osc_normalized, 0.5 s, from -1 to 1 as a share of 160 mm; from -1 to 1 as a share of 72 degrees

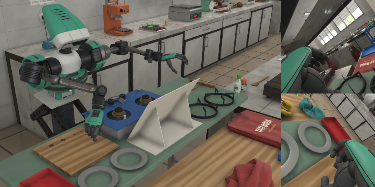R 624 -265 98, 5 -9 -99, 49 -87 10, 30, tips 16 16 107, 16 78 108, 6 44 74, -10 40 66, -22 39 60. L 545 514 226, 63 31 -71, -63 -33 -71, 73, tips 15 -3 125, 21 -91 126, 4 -91 125, -12 -91 122, -27 -91 108. Base. Camera 1598 -1089 872, -60 69 -40, 76 65 0

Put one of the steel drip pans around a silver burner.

[0.475, -0.343, -0.267, -0.019, -0.004, 0.005, 0.38, 0.000, 0.000, 0.000, 0.000, 0.000, 0.000, 0.000, 0.000, 0.000, 0.000, 0.000, 0.000, 0.000, 0.000, 0.000, 0.000, 0.000, 0.000, 0.000, 0.000, 0.000, -0.53, 0.000, 0.000, 0.000, 0.000, 0.000, 0.000, 0.000, 0.000, 0.000, 0.000, 0.000, 0.000, 0.000, 0.000, 0.000, 0.000, 0.000, 0.000]
